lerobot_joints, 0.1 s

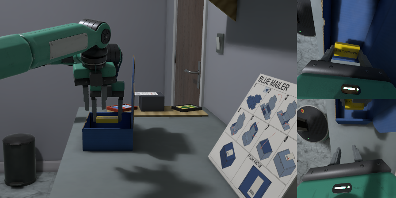R joints 99 52 -87 104 -74 87 -45, 570 -220 1035, 1 25 -97, 99 14 5, 36. L joints 92 8 -88 80 92 -93 -21, 606 -59 959, 0 0 -100, 100 -6 0, 71. Torso joints 574. Base. Camera 596 -1291 1255, 12 98 -19, 99 -11 2
{"right_j1.pos": 99.4, "right_j2.pos": 51.9, "right_j3.pos": -86.5, "right_j4.pos": 104.4, "right_j5.pos": -73.6, "right_j6.pos": 86.7, "right_j7.pos": -44.5, "right_grip.pos": 32, "left_j1.pos": 92.2, "left_j2.pos": 8.5, "left_j3.pos": -87.8, "left_j4.pos": 80.5, "left_j5.pos": 91.7, "left_j6.pos": -92.5, "left_j7.pos": -21.2, "left_grip.pos": 65, "t1.pos": 574.3, "forward.pos": 0.0, "left.pos": 0.0, "turn_left.pos": 0.0}

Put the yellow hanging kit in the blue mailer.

{"right_j1.pos": 99.4, "right_j2.pos": 51.9, "right_j3.pos": -86.6, "right_j4.pos": 104.4, "right_j5.pos": -73.6, "right_j6.pos": 86.7, "right_j7.pos": -44.5, "right_grip.pos": 32, "left_j1.pos": 88.8, "left_j2.pos": 8.5, "left_j3.pos": -89.4, "left_j4.pos": 80.6, "left_j5.pos": 88.8, "left_j6.pos": -90.1, "left_j7.pos": -21.6, "left_grip.pos": 62, "t1.pos": 574.2, "forward.pos": -0.1, "left.pos": 0.0, "turn_left.pos": 0.0}
